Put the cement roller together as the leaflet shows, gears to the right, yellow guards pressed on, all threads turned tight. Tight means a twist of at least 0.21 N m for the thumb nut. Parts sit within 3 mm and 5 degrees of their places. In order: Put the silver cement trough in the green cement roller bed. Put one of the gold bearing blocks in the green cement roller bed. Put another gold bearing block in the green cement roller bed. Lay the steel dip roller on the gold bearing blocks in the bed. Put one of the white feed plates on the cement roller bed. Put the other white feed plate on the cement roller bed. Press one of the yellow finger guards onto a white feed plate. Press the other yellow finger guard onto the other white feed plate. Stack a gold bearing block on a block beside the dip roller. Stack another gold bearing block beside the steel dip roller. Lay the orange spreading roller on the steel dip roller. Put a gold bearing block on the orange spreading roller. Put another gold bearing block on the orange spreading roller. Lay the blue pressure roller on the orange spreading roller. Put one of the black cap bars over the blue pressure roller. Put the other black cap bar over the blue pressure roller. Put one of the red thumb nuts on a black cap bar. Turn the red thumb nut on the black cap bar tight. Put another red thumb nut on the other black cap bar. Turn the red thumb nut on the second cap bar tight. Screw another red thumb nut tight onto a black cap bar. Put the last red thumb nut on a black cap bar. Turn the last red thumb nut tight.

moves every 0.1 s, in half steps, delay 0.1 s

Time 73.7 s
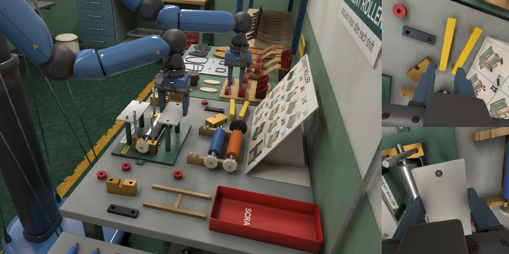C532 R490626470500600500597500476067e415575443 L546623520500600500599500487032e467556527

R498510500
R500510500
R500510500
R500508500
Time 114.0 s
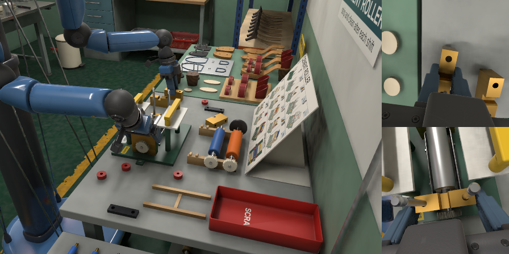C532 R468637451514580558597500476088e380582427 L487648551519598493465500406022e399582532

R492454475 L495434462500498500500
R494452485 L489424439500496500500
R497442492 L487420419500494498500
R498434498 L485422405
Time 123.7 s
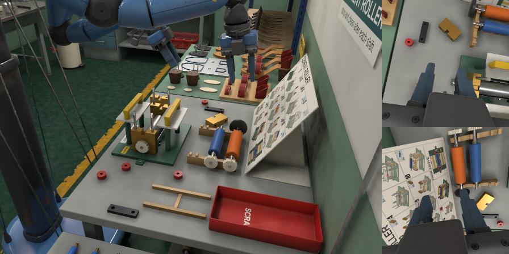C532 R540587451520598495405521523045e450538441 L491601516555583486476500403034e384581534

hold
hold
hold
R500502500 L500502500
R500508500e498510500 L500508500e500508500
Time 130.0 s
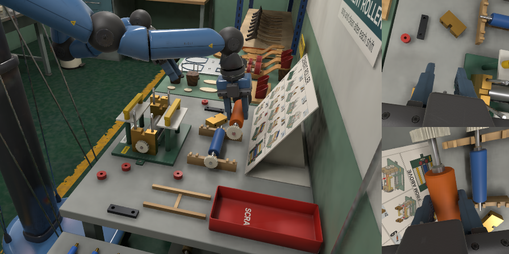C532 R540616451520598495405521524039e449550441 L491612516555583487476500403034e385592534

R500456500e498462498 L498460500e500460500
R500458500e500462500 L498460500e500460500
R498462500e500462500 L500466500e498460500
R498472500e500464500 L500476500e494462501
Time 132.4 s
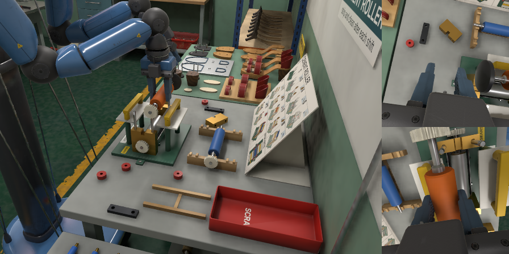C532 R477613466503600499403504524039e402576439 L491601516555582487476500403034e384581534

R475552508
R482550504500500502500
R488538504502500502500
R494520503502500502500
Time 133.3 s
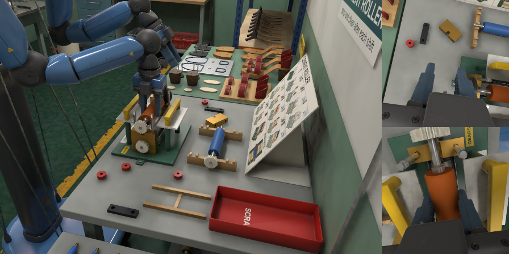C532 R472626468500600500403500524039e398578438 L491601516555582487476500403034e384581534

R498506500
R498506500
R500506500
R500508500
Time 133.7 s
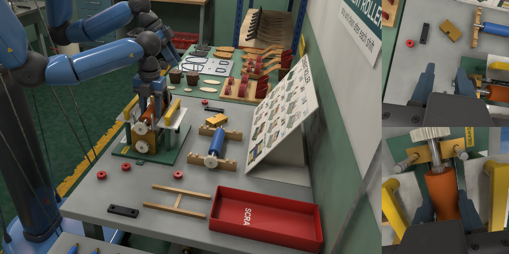C532 R472628467500600500403500524039e398578438 L491601516555582487476500403034e384581534

R500508500
R498508500
R498506500
R500506500
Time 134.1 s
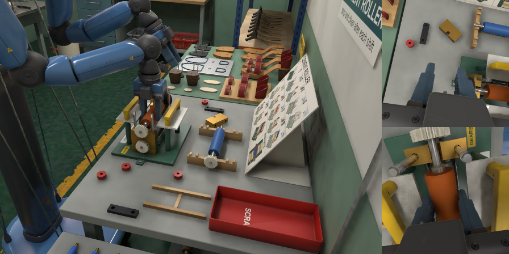C532 R472630467500600500403500524039e398578438 L491601516555582487476500403034e384581534

R500508502
R500508502
R500506500
R500506500
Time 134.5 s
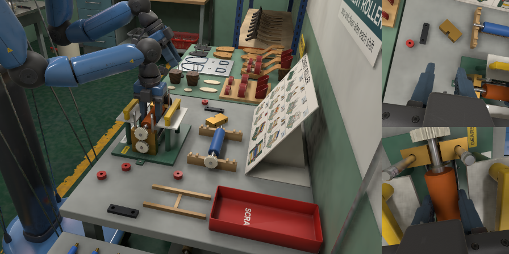C532 R472633468500600500403500524039e398578438 L491601516555582487476500403034e384581534

R498508500
hold
hold
R498502500500500500510 L489520510501500506500
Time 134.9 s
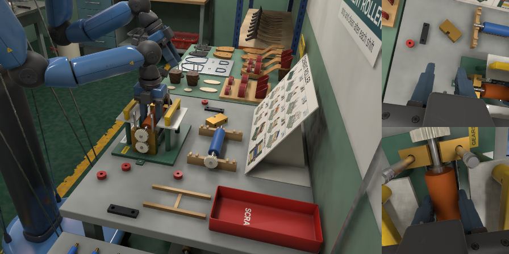C532 R472634468500600500403500524039e398578438 L491601516555582487476500403034e384581534

R498502500500500500504 L479544521504500514500
L470564534505500520500
L463576541505500523500
L458586546508500525500
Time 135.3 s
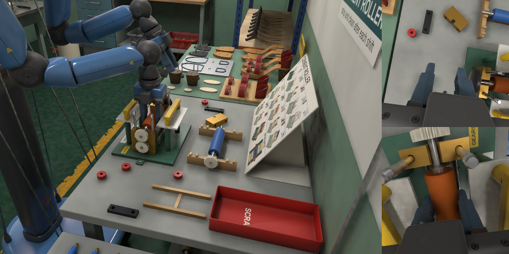C532 R472634468500600500403500524046e398578438 L486612521545588489476500403034e382580533

L456588547508500525500
L460580544508500525500
L465568537507500521500
L474552530504500516500
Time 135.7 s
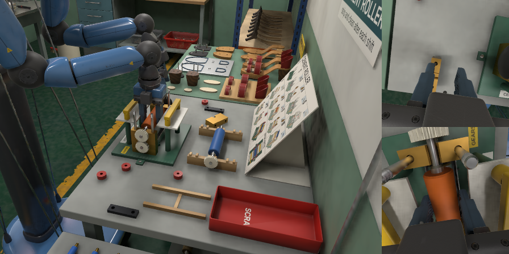C532 R472634468500600500403500524043e398578438 L477631531527596493476500403034e381580531

L483536521504500512500
L491518509
hold
hold
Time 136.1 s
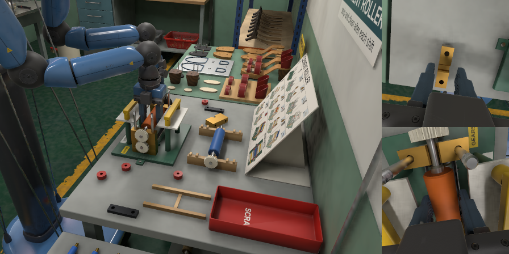C532 R472634468500600500403500524043e398578438 L473638535521598495476500403034e381580531

L500498500
hold
hold
L500524500
L500546500500500502500
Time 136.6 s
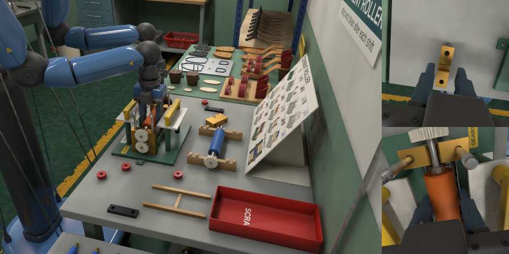C532 R472634468500600500403500524043e398578438 L473638535521598495476500403034e381580531

L500546500
L500536500500500500475
L498520500
L498506500
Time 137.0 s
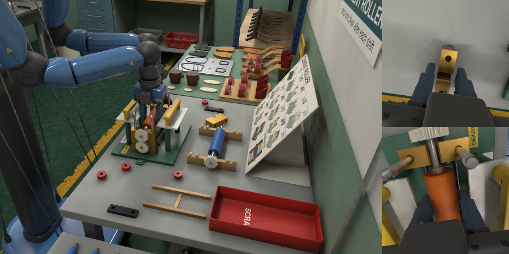C532 R472634468500600500403500524043e398578438 L473648535520598495476500403029e382580531

hold
hold
hold
R500496500 L500496498
R500476500 L499472494
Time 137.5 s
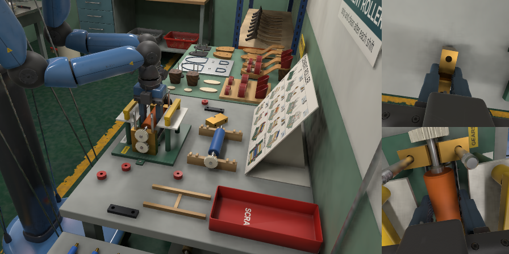C532 R472634468500600500403500524043e398578438 L473648535520598495476500403022e382580531

R500456498 L500444486
R501454494 L499420466
R502458488500500498503 L496404446
R507456475497500494500 L496400428
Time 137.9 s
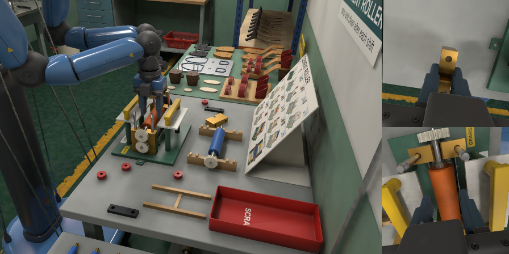C532 R472625466501600500403501524043e398578437 L473632528520598495476500403022e381580533

R512452456497500490500 L497402418
R521446432496500484500 L496406412
R528446413493500481500 L497412408
R537460402493500479500 L497426404
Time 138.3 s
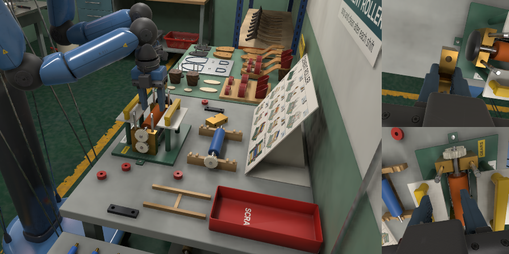C532 R477613452512599496404513524046e396579434 L472612509520598496476501403022e389581535

R544480399493500477500 L494440400
R551498392492500475500 L493462390
R555508389492500473500 L491480380
R555514389492500471500 L488492374
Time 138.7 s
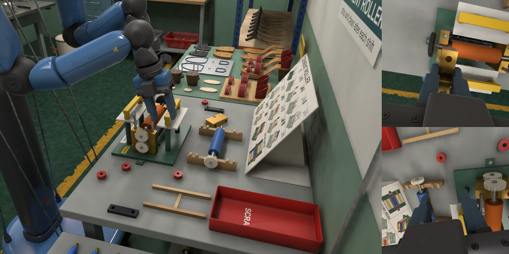C532 R489611429531595492408532523046e394579429 L471604485520598496476501403022e401582530

R553518390492500471500 L488498372
R548518394494500473500 L489502378
R544516407494500475500 L491504390
R534512429495500478500 L494504414
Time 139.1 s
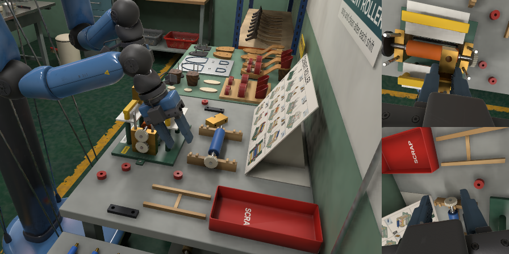C532 R500615406549586488416550521046e393580424 L469605459520598496476501403022e410580518

R523508450496500486500 L496502440
R511504478497500492500 L496500470
hold
R498498502 L500496502
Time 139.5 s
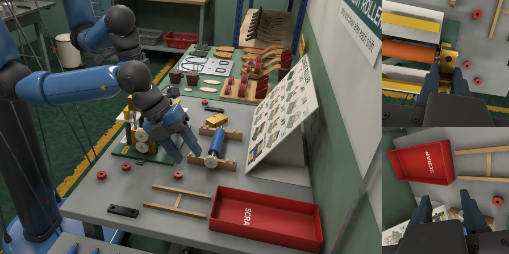C532 R503616399555583487420556520046e393579423 L468606450520598495476500403022e413579513

hold
hold
hold
L500504500
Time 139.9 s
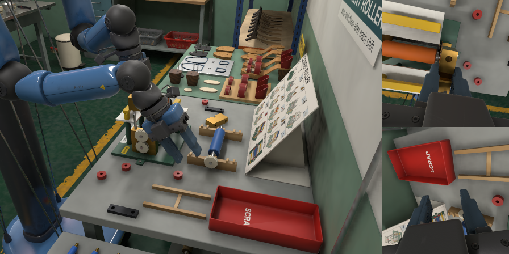C532 R503616399555583486420556520046e393579423 L468606450520598495476500403022e413579513

L500512500
L498516502
L498514502
L500506500
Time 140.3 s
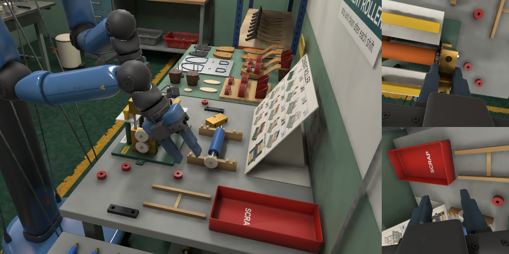C532 R503616399555583487420556520046e393579423 L468610451520598495476500403022e412579514

hold
hold
L498496500
hold
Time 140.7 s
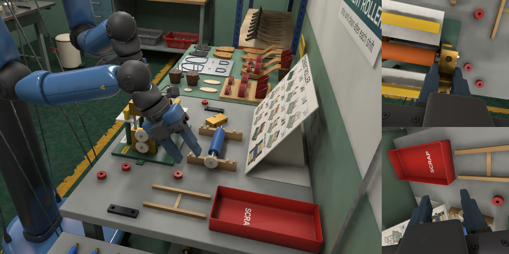C532 R503616399555583487420556520046e393579423 L468610450520598495476500403022e412579514

hold
hold
L498496500
hold
L498496500
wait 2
L498498500
L498502500500498498500
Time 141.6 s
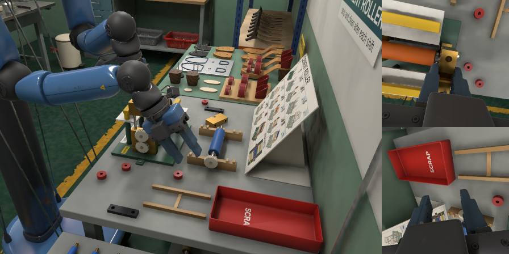C532 R503616399555583487420556520046e393579423 L468610450520598495476500403022e412579514

L498504498
L499502496500500500500
L502502500
L505502503
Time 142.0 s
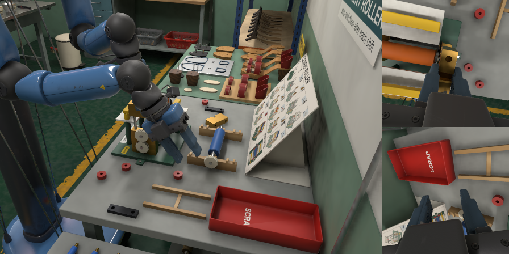C532 R503616399555582486420557520046e393579423 L468611450520598495476500403022e412579514

L501502506
L495500505
L494496499
L497496494
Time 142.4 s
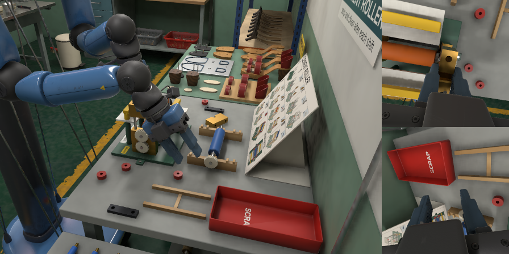C532 R503616399555583487420556520046e393580423 L468612450521598495476500403022e411579515

L497498496
L500500502
hold
L500498500
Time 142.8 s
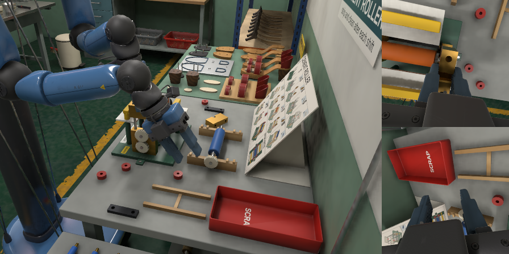C532 R503616399555583487420556520046e393579423 L468612451520598495476500403022e411579515

R500500500
hold
L498498502
L498512502
L498528500
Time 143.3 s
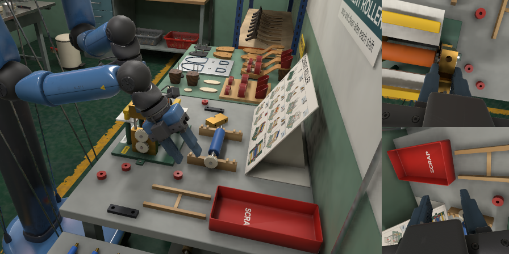C532 R503616399555583487420556520046e393579423 L468613451521598495476500403022e411579515

L498536500
L498538500
L498532500
L498522500
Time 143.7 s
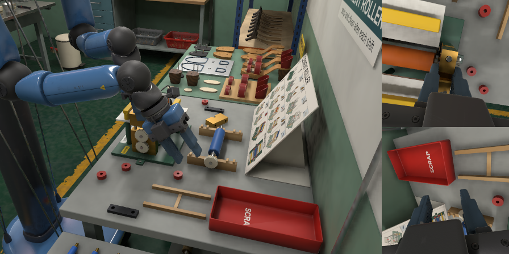C532 R503616399555583487420556520046e393579423 L468622451521598495476500403022e410580517

hold
L498500500
hold
hold
L498496500
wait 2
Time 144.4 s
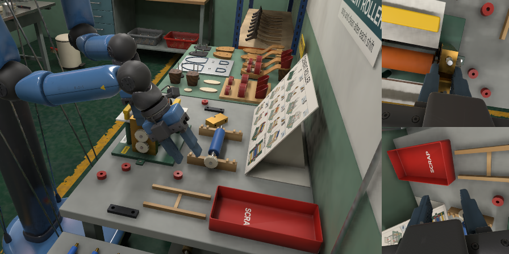C532 R503616399555583487420556520046e393579423 L468624450521598495476500403022e410580517

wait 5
R475516495503500510540 L498498500500500500510
R448536489505500520540 L498498500500500500506
R425554482508502529540
R410564478509502535540
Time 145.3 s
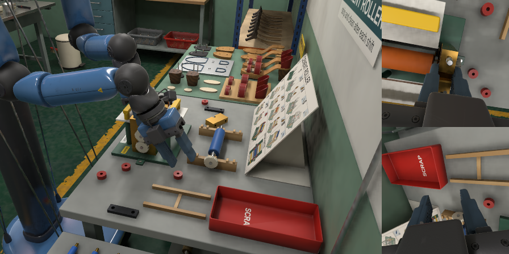C532 R496622397546588489415547521059e391580423 L468624450521598495476500403022e410580517

R402570477510500539500
R398572478510500541500 L498498500
R404566479510500539500 L496482503
R414558480509500533500 L495466505
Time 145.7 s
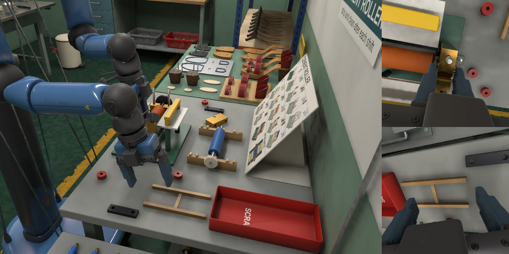C532 R474638392518598495405519524092e388580422 L468623450521598495476500403028e409580517

R435544485508500525500 L499464506498494500500
R454530490505500520500 L507468509496488501540
R477514495 L516470516492478499540
R494502499 L527472522488468500540
